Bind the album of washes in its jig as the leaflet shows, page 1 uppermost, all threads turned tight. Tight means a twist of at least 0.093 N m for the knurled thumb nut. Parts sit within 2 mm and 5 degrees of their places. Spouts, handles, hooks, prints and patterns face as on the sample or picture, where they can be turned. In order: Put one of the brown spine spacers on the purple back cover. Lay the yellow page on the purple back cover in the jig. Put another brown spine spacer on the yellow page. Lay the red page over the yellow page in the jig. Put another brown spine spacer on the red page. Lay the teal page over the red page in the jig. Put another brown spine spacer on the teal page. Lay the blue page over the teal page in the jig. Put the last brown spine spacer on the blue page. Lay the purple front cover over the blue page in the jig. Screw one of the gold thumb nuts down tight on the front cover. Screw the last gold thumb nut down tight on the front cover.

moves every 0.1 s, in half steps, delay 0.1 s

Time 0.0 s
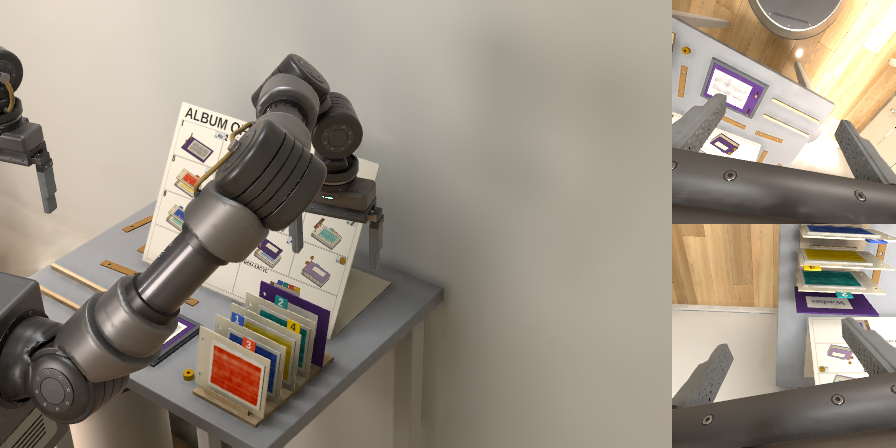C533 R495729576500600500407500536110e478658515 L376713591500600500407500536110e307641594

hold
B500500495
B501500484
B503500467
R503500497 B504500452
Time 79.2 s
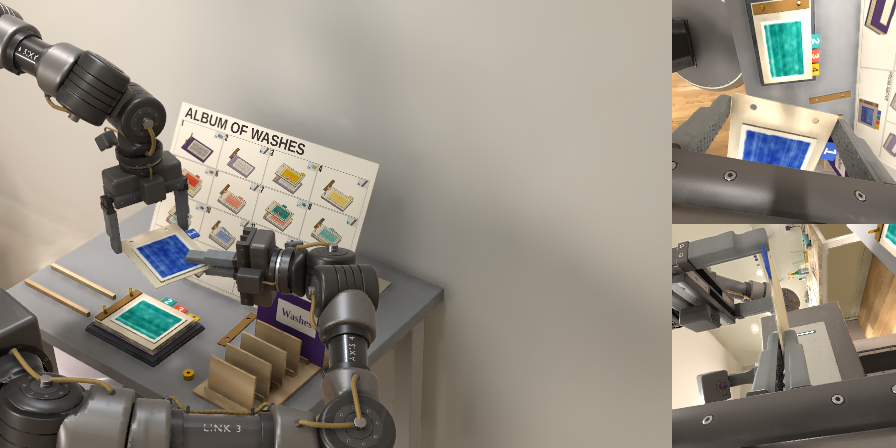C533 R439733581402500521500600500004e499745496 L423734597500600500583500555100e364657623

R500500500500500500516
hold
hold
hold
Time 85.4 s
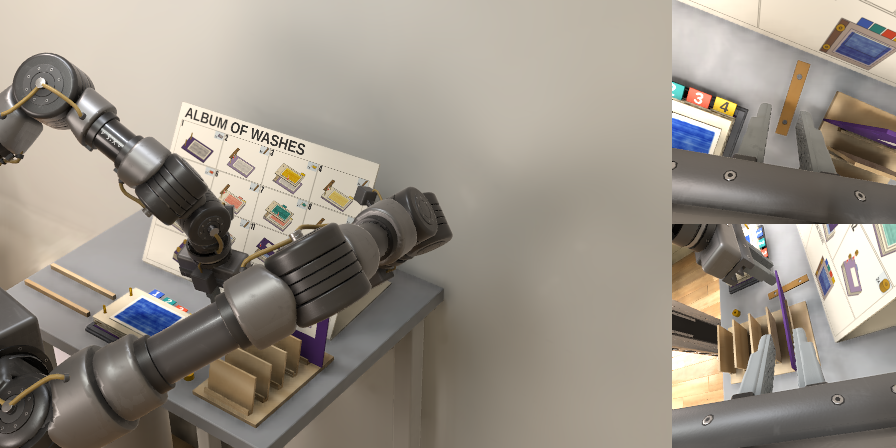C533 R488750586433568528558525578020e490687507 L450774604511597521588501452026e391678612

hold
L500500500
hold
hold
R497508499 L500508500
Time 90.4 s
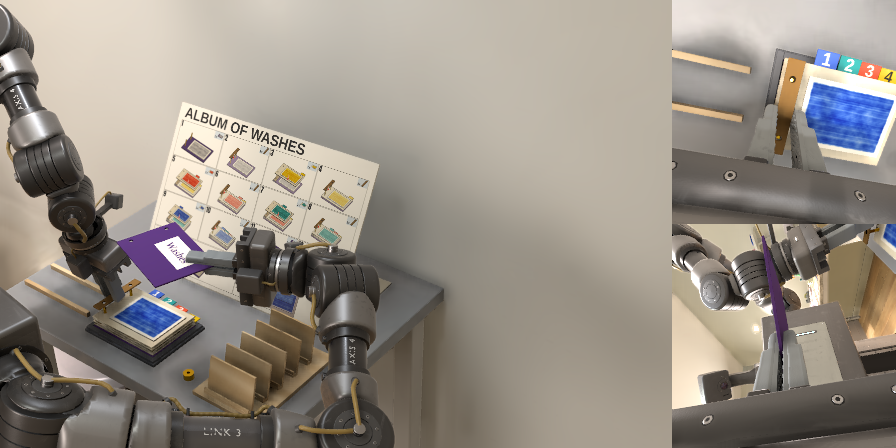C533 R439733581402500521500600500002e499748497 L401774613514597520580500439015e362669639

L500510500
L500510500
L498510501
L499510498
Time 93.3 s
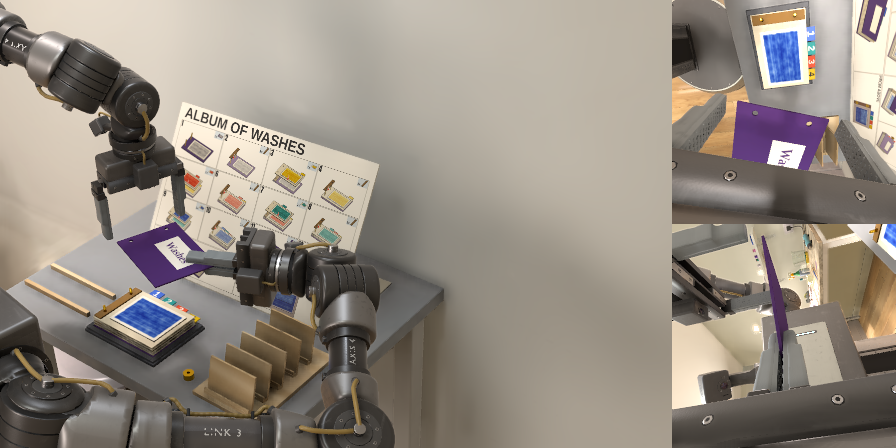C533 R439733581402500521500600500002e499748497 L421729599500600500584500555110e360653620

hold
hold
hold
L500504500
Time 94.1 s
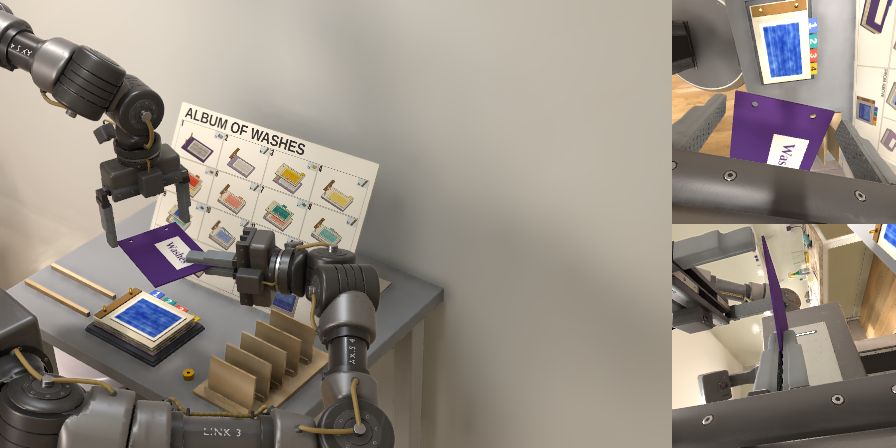C533 R439733581402500521500600500002e499748497 L423732597500600500584500554110e362654620

L499514498500500500486
L500508500
hold
hold
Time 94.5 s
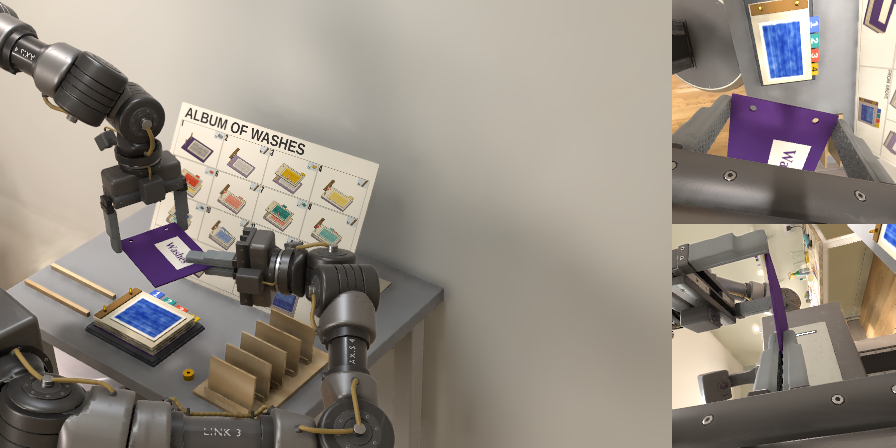C533 R439733581402500521500600500002e499748497 L423734597500600500584500554100e363656621

R500500500500500500518
hold
hold
hold
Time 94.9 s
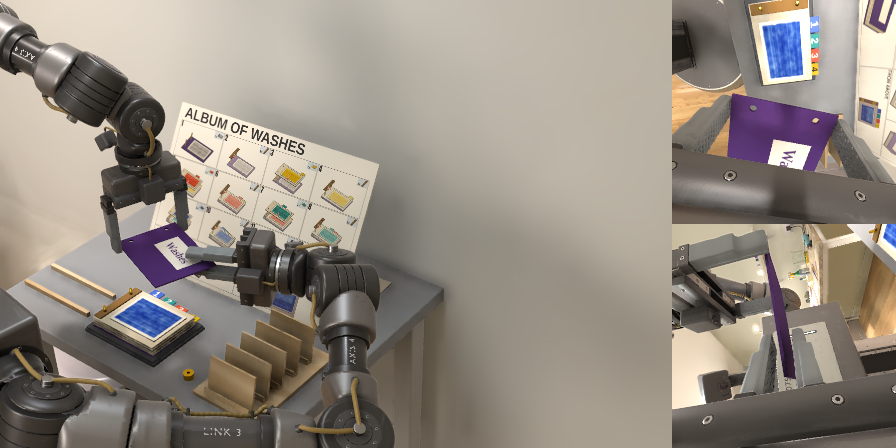C533 R439733581402500521500600500020e499748497 L423734596500600500584500554100e363656621

R502500499 L499500503
R510500498 L493500509
R524498495 L486502518
R544498487500502500500 L474512532500496500500e475502529
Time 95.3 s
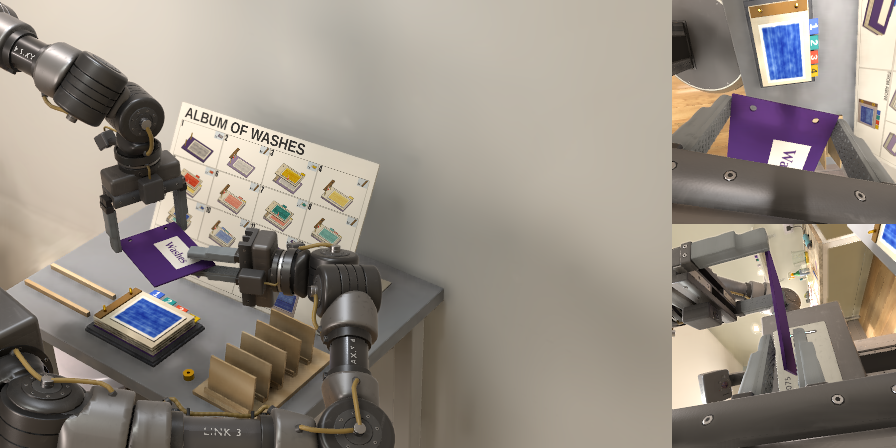C533 R441733580402500521500600500020e499748497 L422734598500600500584500554100e363656622

R560500479500506500500 L463528542500490500500e471510546
R572502464500514500500 L455554545500484500500e473524562
R572500453500524500500 L451576545498480501500e478538571
R557500443500532500500 L451596538498474501500e485550572
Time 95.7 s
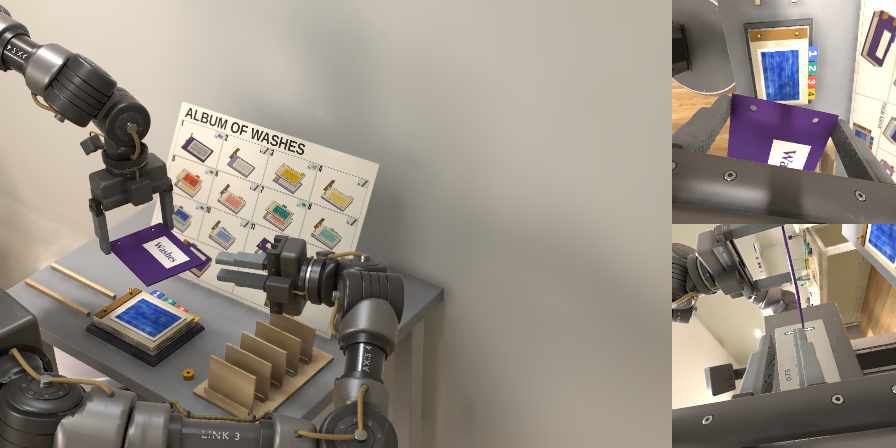C533 R453733575404500527500600500020e500744490 L415742606500600500580500561100e358658630

R541500441500536500500 L450606532500470500500e494558569
R524500452500530500500 L454606524500472500500e502560559
R514500469500520500500 L459598522500476500500e504558550
R505500485500510500500 L470582518500482500500e506550538
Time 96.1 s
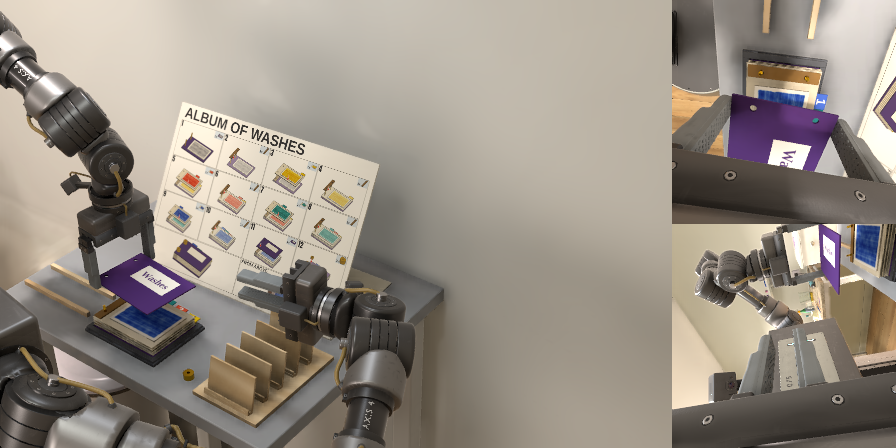C533 R460733565412500548500600500020e497748468 L405762612500600500567500575100e356669644

L479564512500488500500e508540527
R500498500 L490540506500494500500e508524514
L496522501
hold
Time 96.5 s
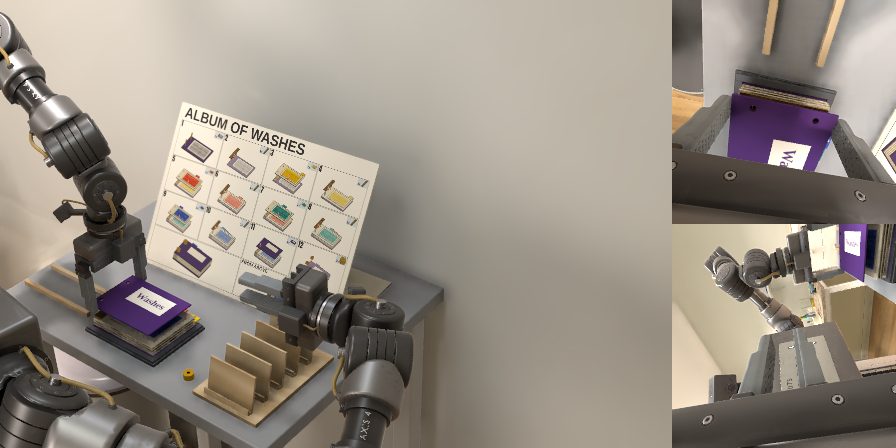C533 R461733564413500550500600500020e496748464 L402774614500600500561500579100e358677649

hold
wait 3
L502500499
L505502496
L505506496
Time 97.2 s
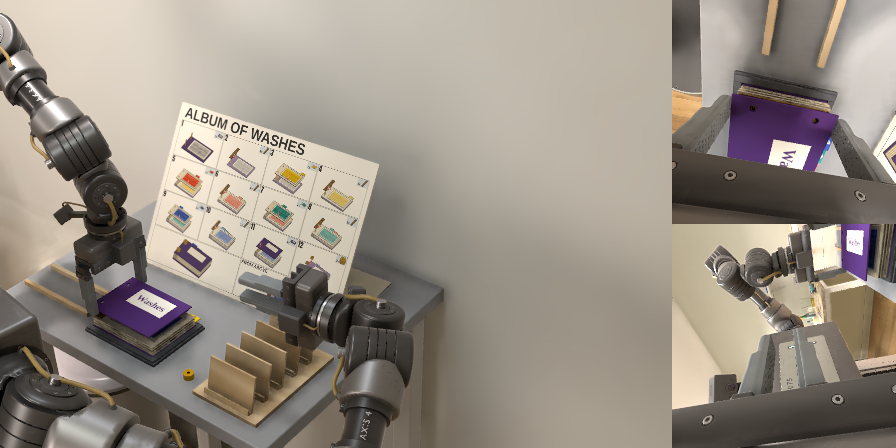C533 R461733564413500550500600500020e496748464 L402775614500600500561500579100e359678650

L503508497
L500510500
L500510500
L500510500
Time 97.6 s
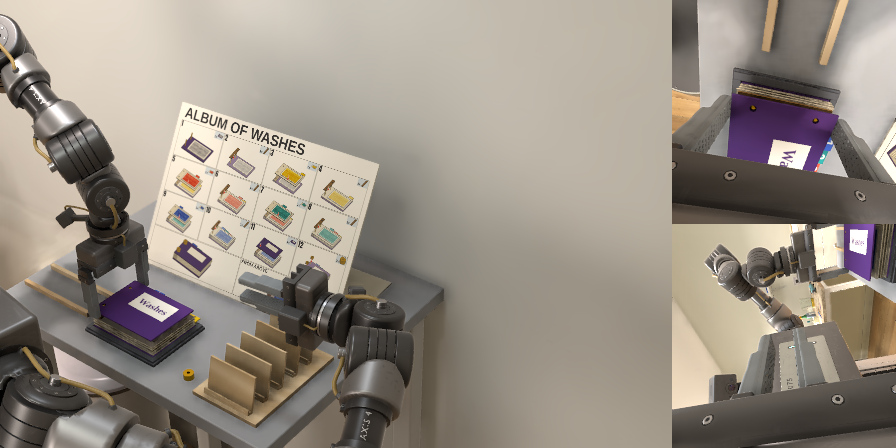C533 R461733564413500550500600500020e496748464 L402776613500600500561500579100e360679649

L500510500
L500508500
hold
hold
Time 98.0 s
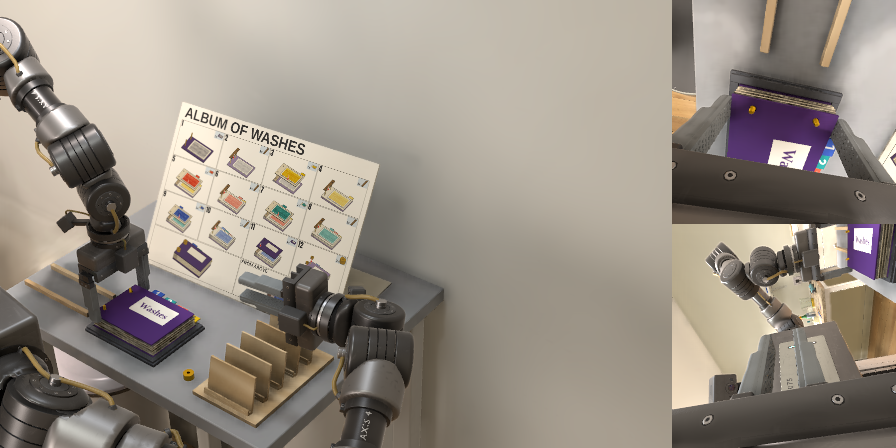C533 R461733564413500550500600500020e496748464 L403778614500600500561500579100e361681650

hold
L500500500500500500510
L500500500500500500506
hold
hold
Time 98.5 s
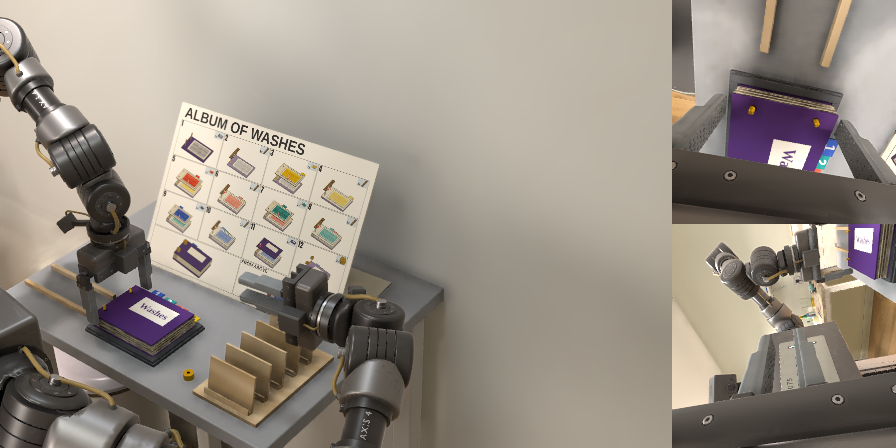C533 R461733564413500550500600500020e496748464 L403778614500600500561500579107e361681650

L498496501
L498490501
L504480494
L511472485
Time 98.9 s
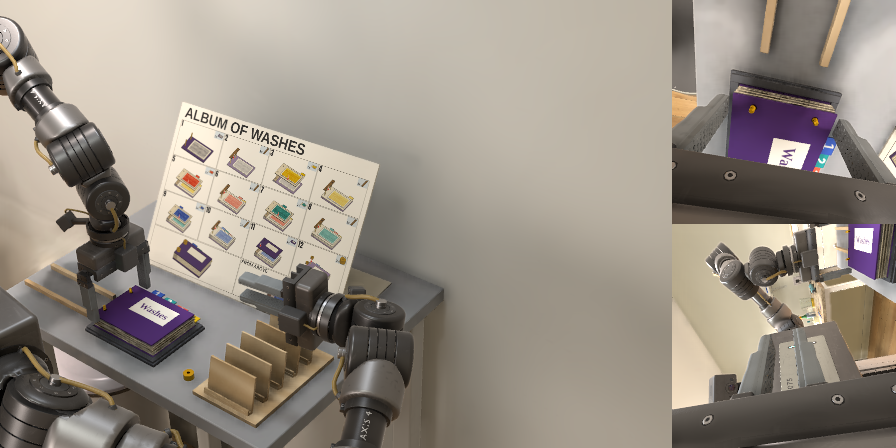C533 R461733564413500550500600500020e496748464 L402777614500600500561500579106e361680650

L528472468500500500460
L544478448500500500460
L562488427500500500460e567490440
L574496413500498500460e581496426
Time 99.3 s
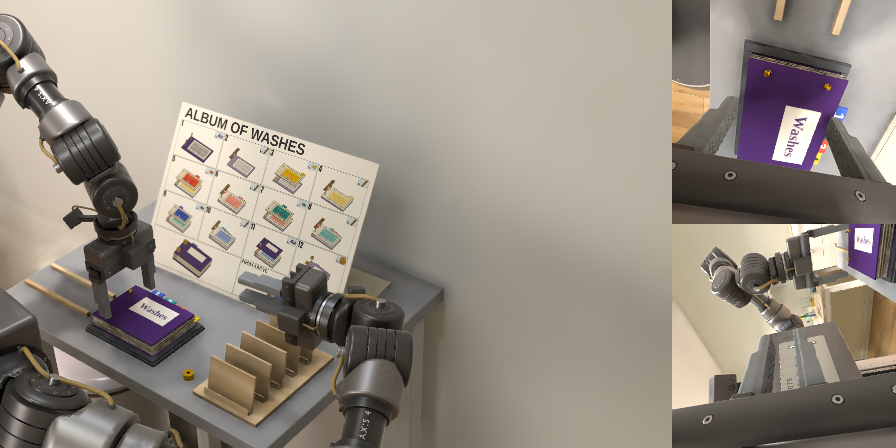C533 R461733564413500550500600500020e496748464 L409772606500600500561500579081e365677645

L582502406500498500460e584504418
L581504404500500500468e581510415
L577504410e570512415
L570502419e560512421
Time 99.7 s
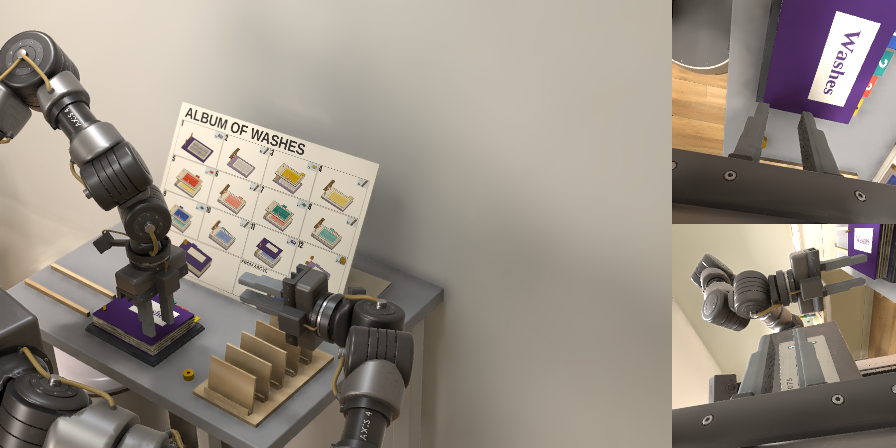C533 R461733564413500550500600500020e496748464 L425772587499600500560500580028e381677629

L556502435e544512436
L538502455e529508454
L520502475
L509500490
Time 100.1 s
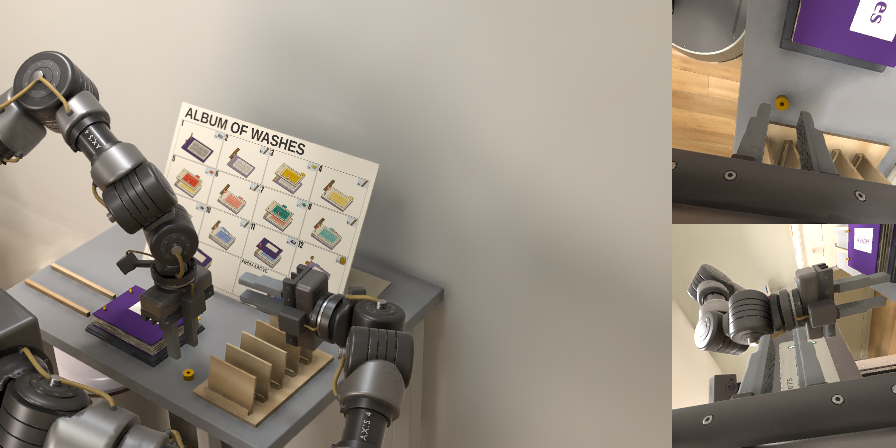C533 R461733564413500550500600500020e496748464 L435773576499600500560500580028e391680615

hold
hold
L498508501
L500518500
L500532500
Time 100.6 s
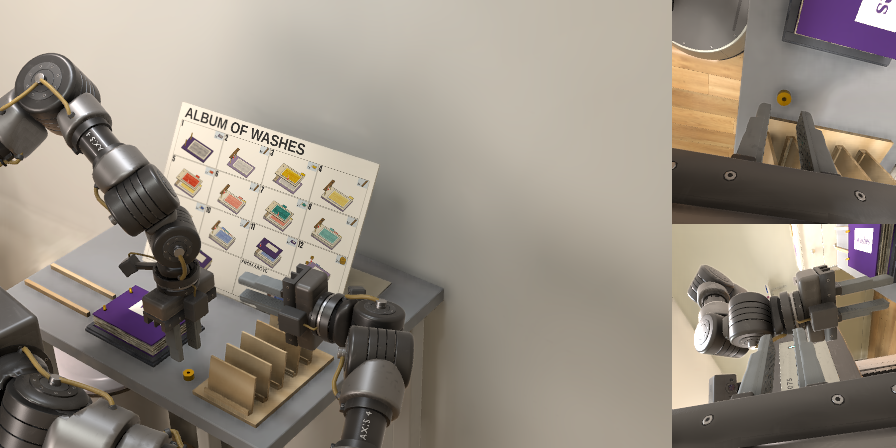C533 R461733564413500550500600500020e496748464 L435773575500600500560500580028e392680614

L500542500
L498546501
L500542500
L500530500
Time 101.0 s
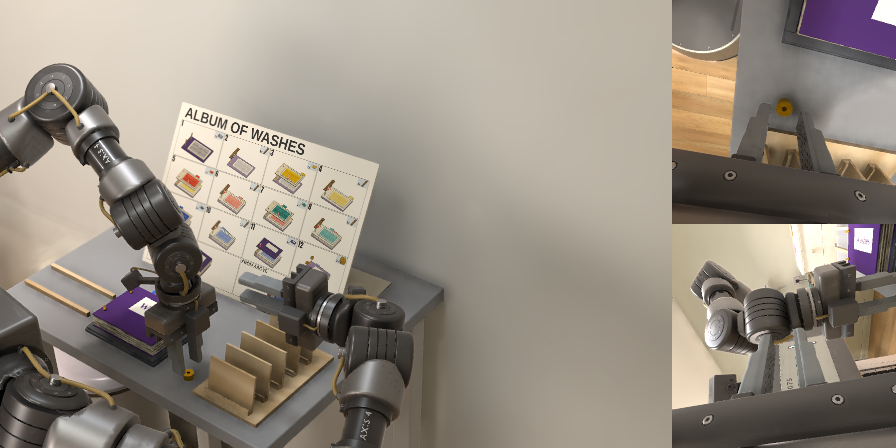C533 R461733564413500550500600500020e496748464 L435781575500600500560500580028e394685614

L500518500
hold
hold
hold
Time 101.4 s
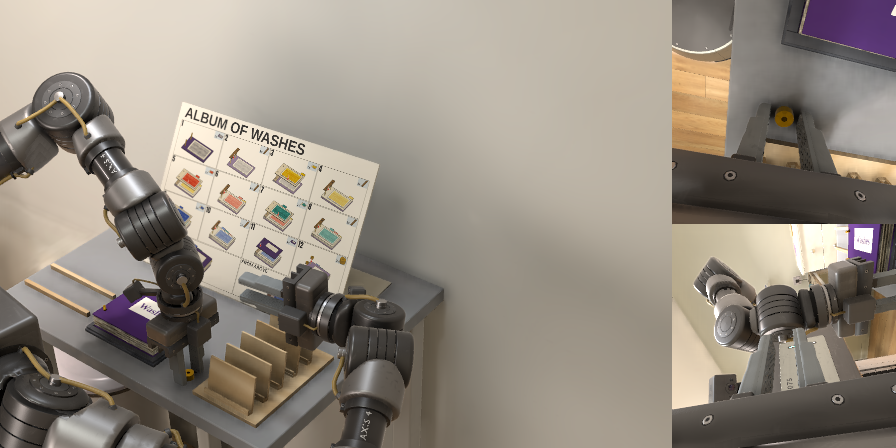C533 R461733564413500550500600500020e496748464 L436785575500600500560500580028e396688615

L500500500500500500485
hold
hold
hold
hold
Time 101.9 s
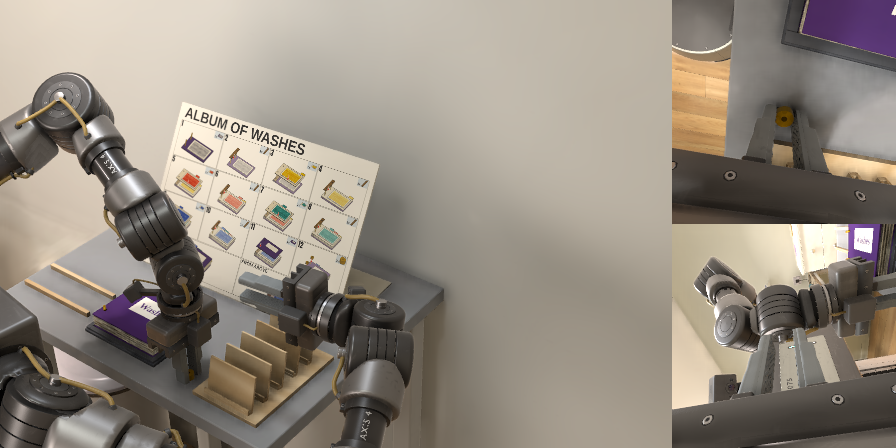C533 R461733564413500550500600500020e496748464 L436785575500600500560500580017e396688614

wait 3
L498490501
L498478501
L497458503499498498500e483468500
L494444511500496500500e474458504
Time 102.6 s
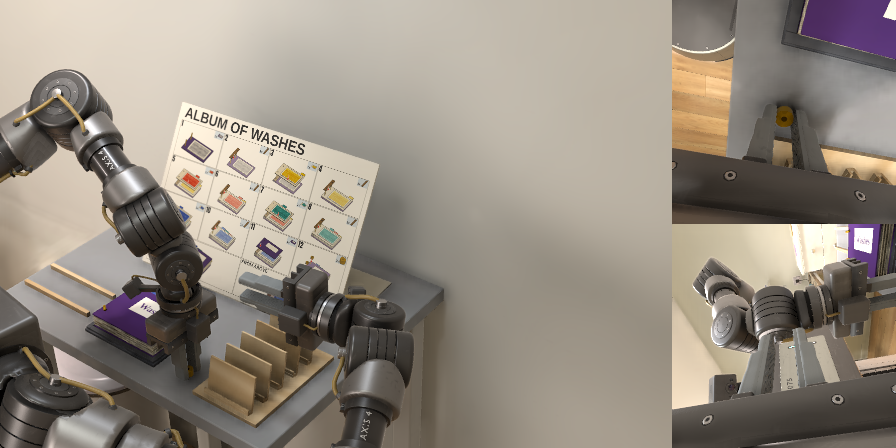C533 R461733564413500550500600500020e496748464 L435783575500600500560500580017e395687615

L483440528500488500500e466458522
L472450549500478500500e457468544
L456468575500468500500e449478567
L444484594500460500500e440490583
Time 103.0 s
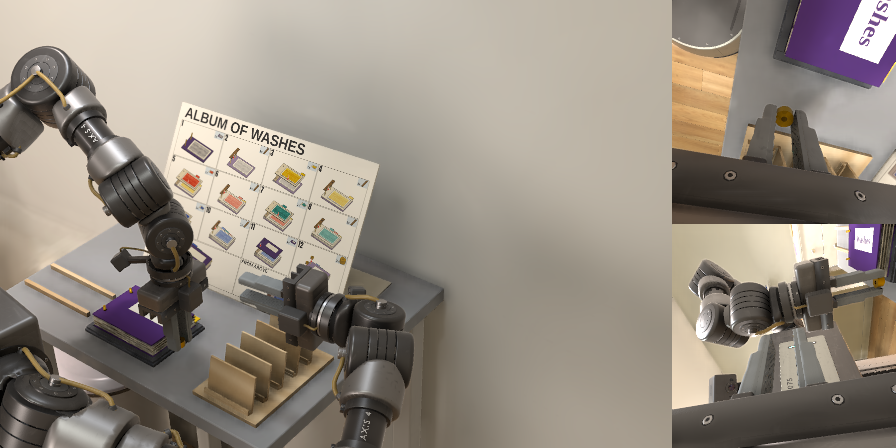C533 R461733564413500550500600500020e496748464 L432772582500600500551500586017e389680619

L437496604500456500500e432498591
L436500606498454501500e425502589
L436502606499454503500
L439502603501456502500
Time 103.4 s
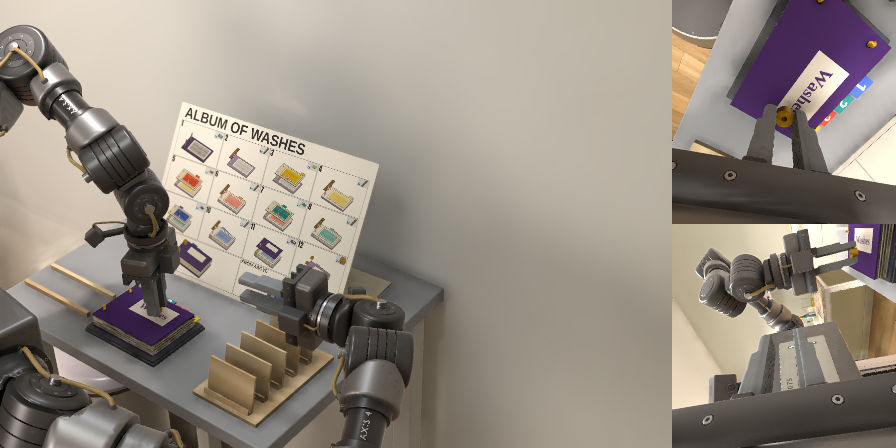C533 R461733564413500550500600500020e496748464 L419771602500600499523500597017e375678636

L448506587503464501500
L460506567500472500500
L475508542500482500500
L489508521500490500500
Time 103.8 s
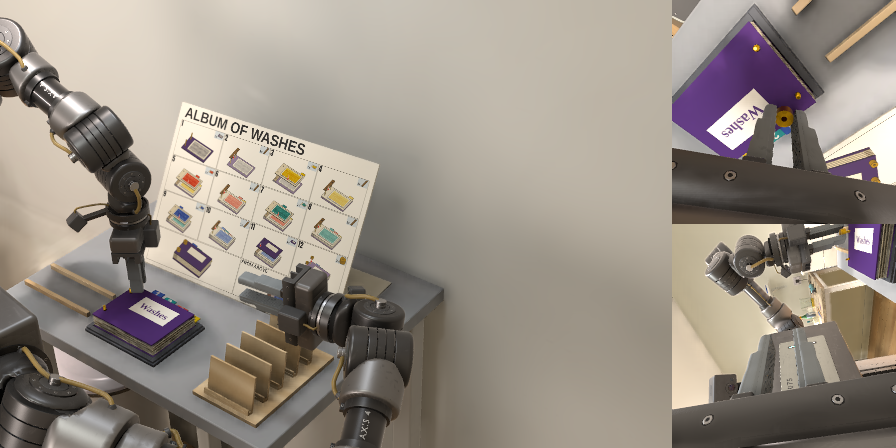C533 R461733564413500550500600500020e496748464 L410772619500600499500501600017e362681649

L497506508
hold
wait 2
L497500499
L493500498
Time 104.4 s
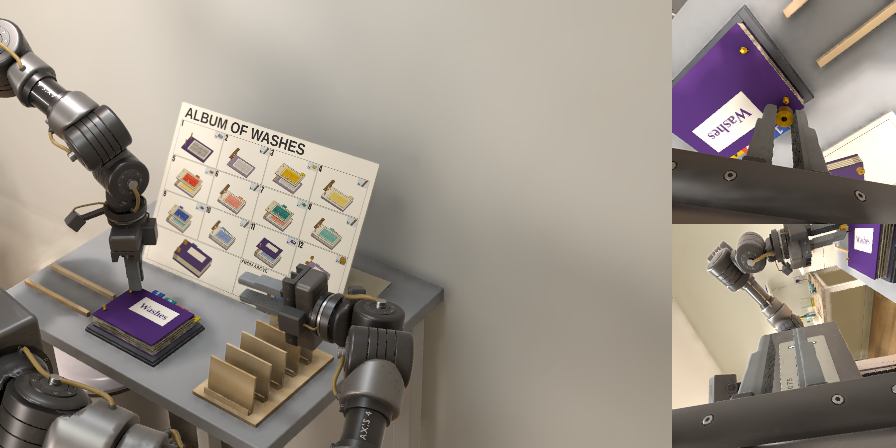C533 R461733564413500550500600500020e496748464 L409773620500600500497500600017e360682652

L489502500
L487502501
L487504501
L491506499
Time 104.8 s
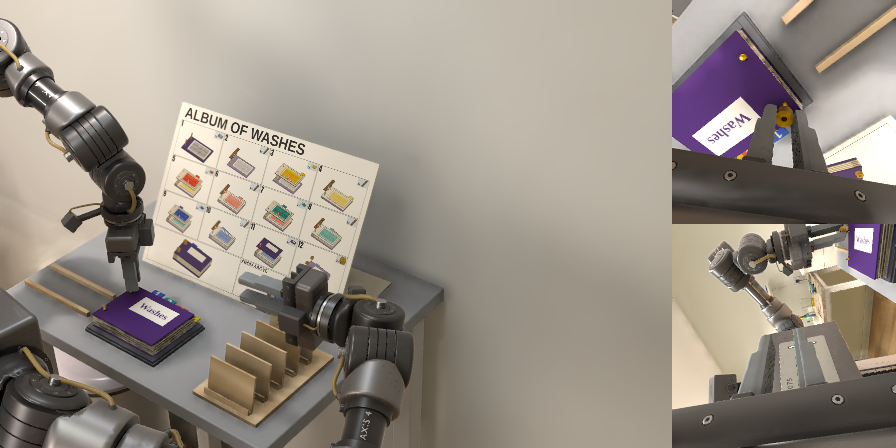C533 R461733564413500550500600500020e496748464 L407773620500600500497500600017e359682652

L497510499
L500510500
L500510500
L500506500
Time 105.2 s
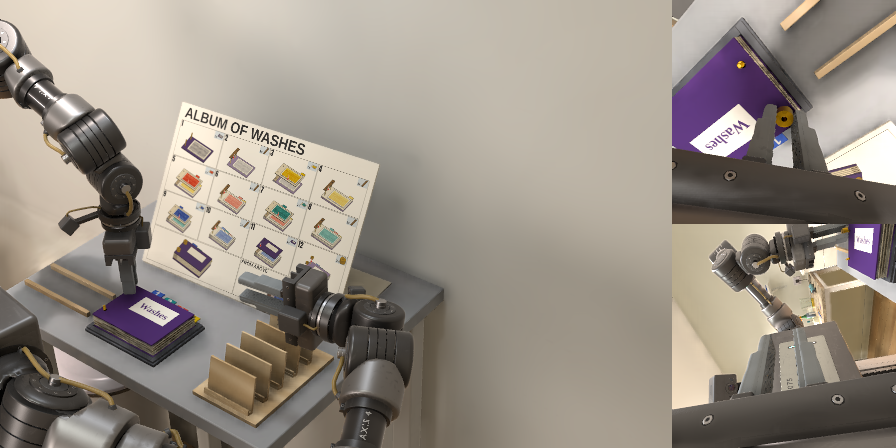C533 R461733564413500550500600500020e496748464 L406775620500600500497500600017e359683653

hold
L500500500
hold
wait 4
L500500500500540500490
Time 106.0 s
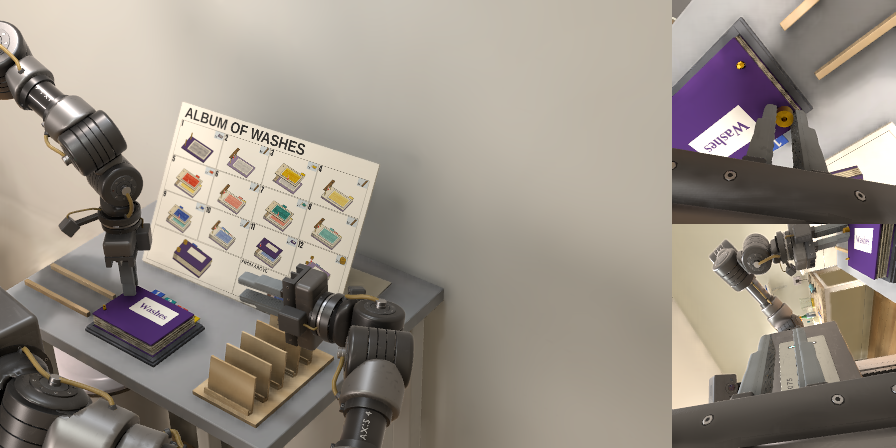C533 R461733564413500550500600500020e496748464 L406776620500600500497500600017e359683653

L499500498500580500500
L499500498500608500500
L499500498500618500500e501488491
L500500500500622500500
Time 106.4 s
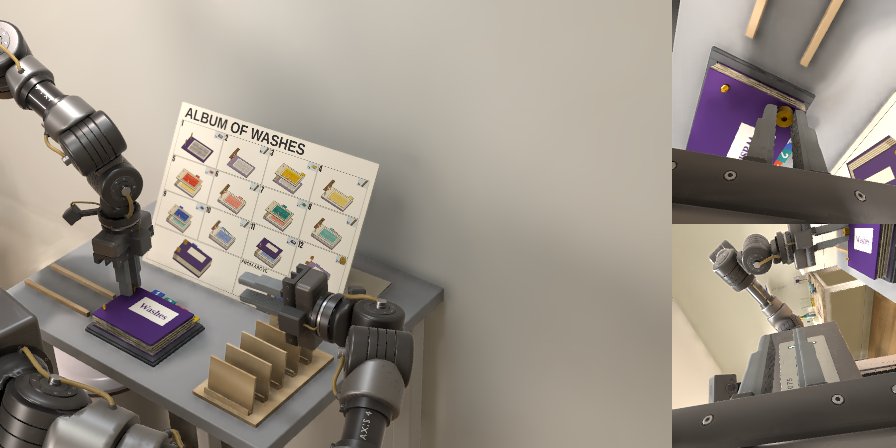C533 R461733564413500550500600500020e496748464 L406776620500600500550500587016e359683653

L500500500500622500500
L498500501500622500500e500488494
L498500501500624500500
L498500501500622500500
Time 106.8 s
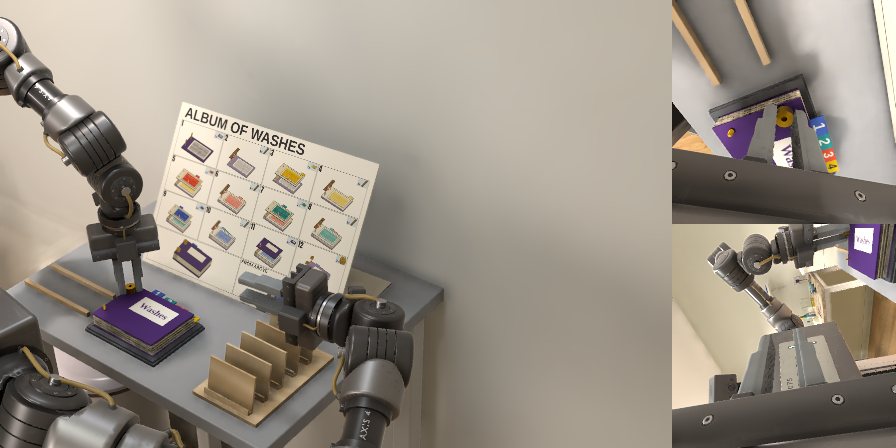C533 R461733564413500550500600500020e496748464 L406776620500600500598500521016e359681651

L500500500500622500500e498490494
L500500500500622500500
L498500501500624500500
L498500501500624500500e497488493
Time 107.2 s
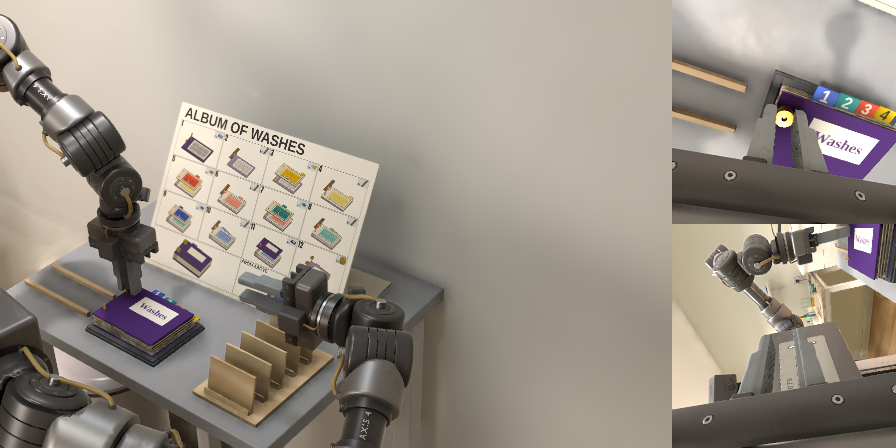C533 R461733564413500550500600500020e496748464 L406776620500600500581500441016e359679650

L498500501500624500500
L500500500500622500500
L500500500500622500500e500490494
L501500502500624500500
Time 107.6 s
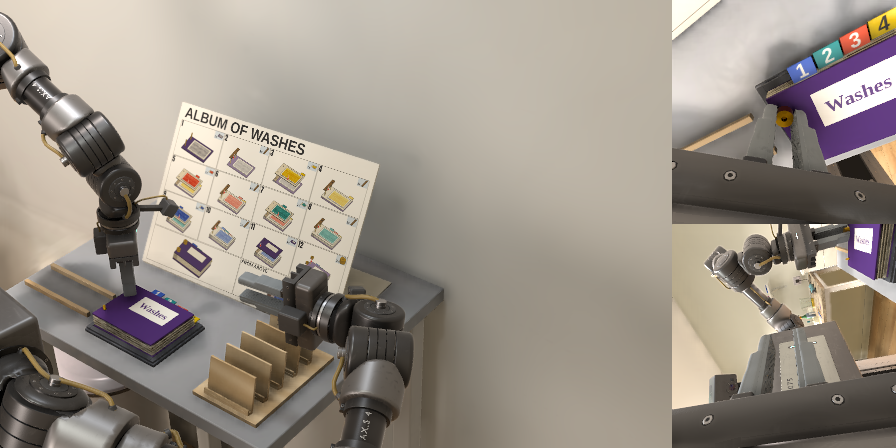C533 R461733564413500550500600500020e496748464 L406776620500600500510500400016e359677649

L501500502500624500500
L501500502500622500500e499488492
L500500500500622500500
L500500500500622500500
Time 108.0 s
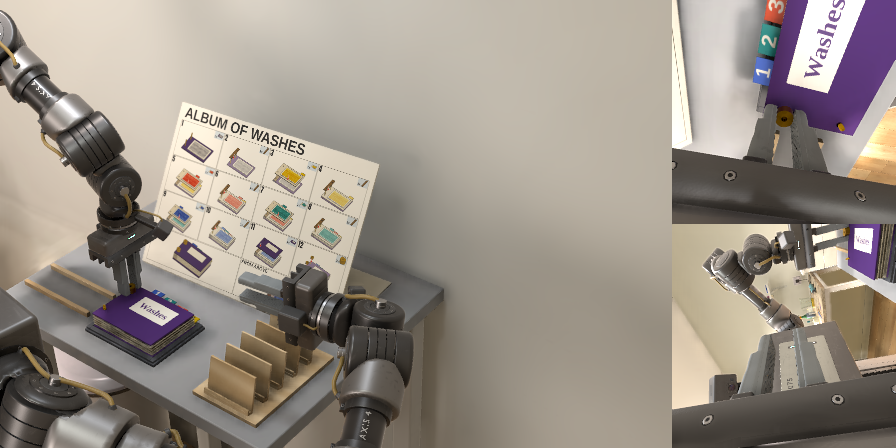C533 R461733564413500550500600500020e496748464 L406776620500600500432500426016e358675648

L500500500500624500500e501490491
L501500502500624500500
L500500500500622500500
L500500500500622500500e503490490
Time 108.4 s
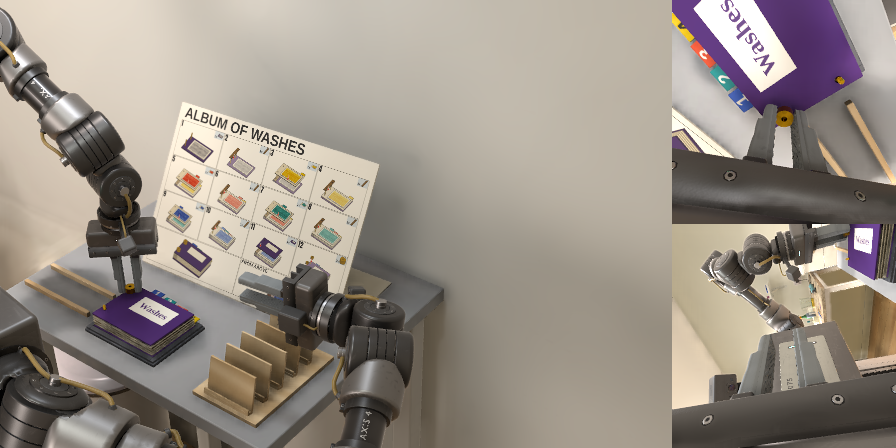C533 R461733564413500550500600500020e496748464 L406776621500600500400500502016e359673646

L502500499500618500510
L500500500500584500509
L500500500
L500500500500474500500
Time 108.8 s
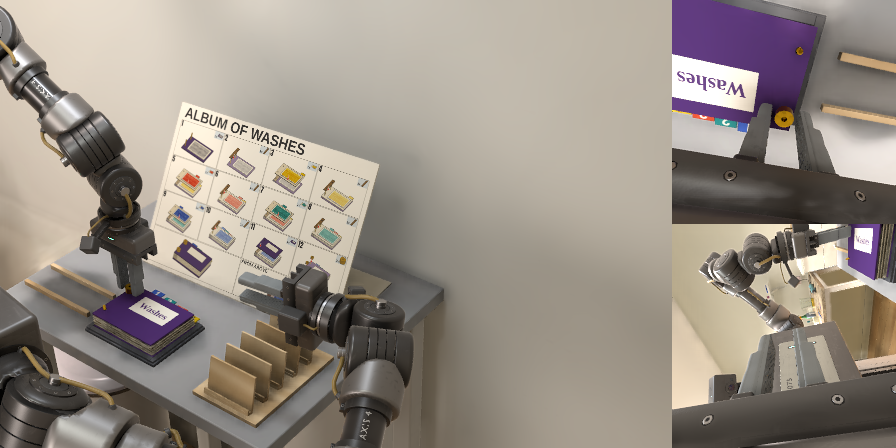C533 R461733564413500550500600500020e496748464 L406776620500600500424500564025e359671644

L500500500500422500500e501504502
L500500500500388500500
L500500500500376500500
L500500500500372500500e499510509
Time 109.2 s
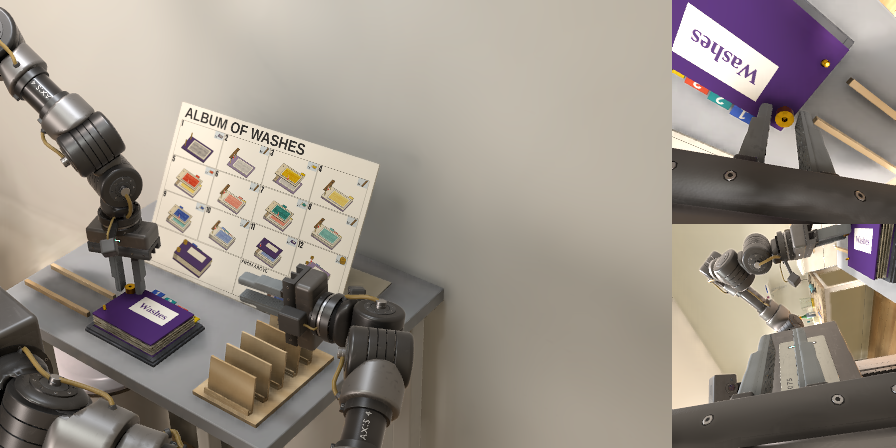C533 R461733564413500550500600500020e496748464 L406776620500600500401500516025e359672645

L500502500500370500500
L500500500500370500500
L499500498500370500500e499510509
L498500501500372500500
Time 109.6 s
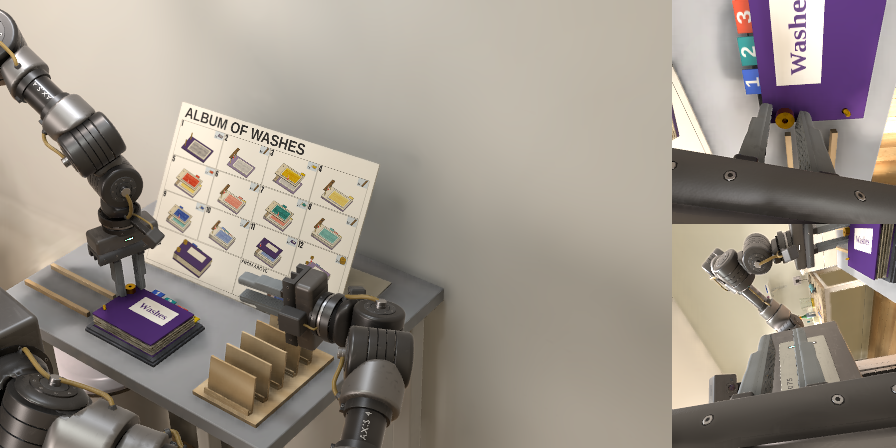C533 R461733564413500550500600500020e496748464 L406776620500600500425500434025e359675647

L498500501500370500500e500508506
L500500500500370500500
L500500500500370500500
L500502500500370500500e500510506
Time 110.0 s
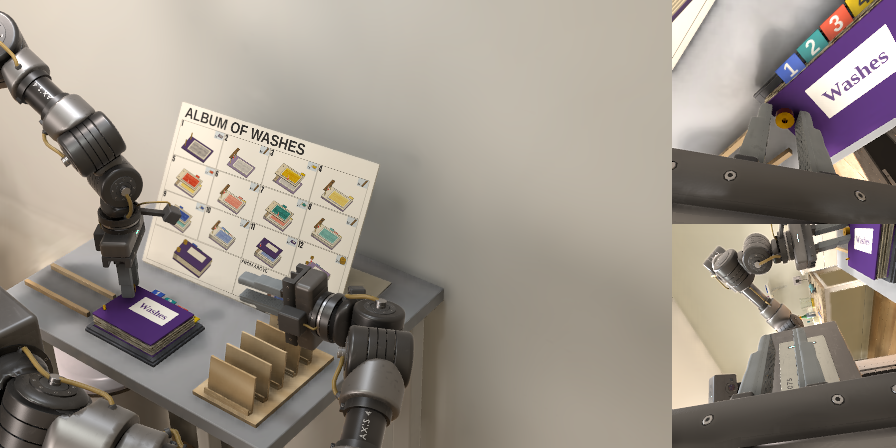C533 R461733564413500550500600500020e496748464 L406776620500600500504500400025e359677649

L500500500500370500500
L499500498500370500500
L499500498500370500500e500508506
L500500500500370500500
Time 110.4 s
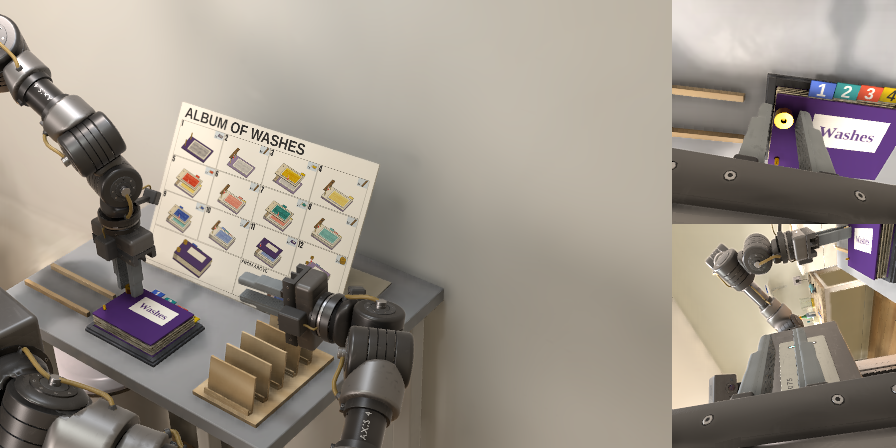C533 R461733564413500550500600500020e496748464 L406776620500600500581500441025e359679650

L500500500500370500500
L500500500500370500500e502510506
L498500501500370500500
L498500501500370500500
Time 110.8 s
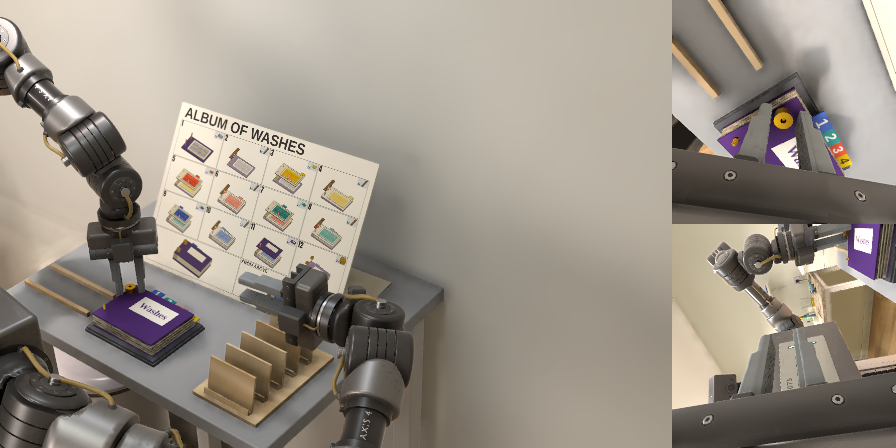C533 R461733564413500550500600500020e496748464 L406776620500600500597500526025e359681652

L497500499500370500500e501510504
L499500498500370500500
L500500500500370500500
L500500500498370501500e501510504
